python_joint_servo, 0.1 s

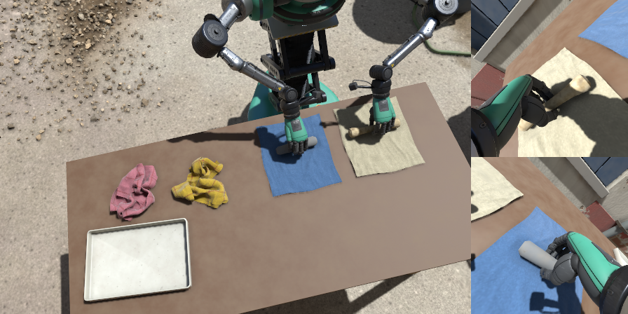R joints -62 136 45 114 38 -46 95, 534 -158 826, 7 1 -100, 100 6 7, 31, tips 15 22 124, 21 69 125, 4 69 125, -12 69 121, -28 66 109. L joints 76 52 -87 113 31 -64 71, 535 138 825, 8 0 -100, -99 6 -8, 24, tips 15 -26 124, 21 -65 125, 5 -65 125, -13 -64 122, -27 -64 109. Torso joints 227. Base. Camera 1146 -445 2154, -42 3 -91, 21 97 -7
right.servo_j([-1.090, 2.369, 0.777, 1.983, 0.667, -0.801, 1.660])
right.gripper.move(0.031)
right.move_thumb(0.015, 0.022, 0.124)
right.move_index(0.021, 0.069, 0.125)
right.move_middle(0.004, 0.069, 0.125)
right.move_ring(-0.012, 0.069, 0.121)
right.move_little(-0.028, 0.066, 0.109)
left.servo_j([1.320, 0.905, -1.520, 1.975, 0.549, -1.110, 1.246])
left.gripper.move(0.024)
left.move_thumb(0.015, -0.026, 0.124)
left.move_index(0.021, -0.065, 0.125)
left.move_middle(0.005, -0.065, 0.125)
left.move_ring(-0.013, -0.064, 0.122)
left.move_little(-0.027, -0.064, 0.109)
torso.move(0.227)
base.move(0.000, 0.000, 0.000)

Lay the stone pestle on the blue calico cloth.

right.servo_j([-1.091, 2.370, 0.778, 1.982, 0.665, -0.802, 1.661])
right.gripper.move(0.017)
right.move_thumb(0.016, 0.041, 0.119)
right.move_index(0.020, 0.059, 0.122)
right.move_middle(0.005, 0.064, 0.123)
right.move_ring(-0.012, 0.067, 0.121)
left.servo_j([1.321, 0.906, -1.519, 1.977, 0.549, -1.112, 1.246])
left.gripper.move(0.009)
left.move_thumb(0.016, -0.038, 0.121)
left.move_index(0.021, -0.057, 0.123)
left.move_middle(0.005, -0.063, 0.124)
left.move_ring(-0.012, -0.062, 0.122)
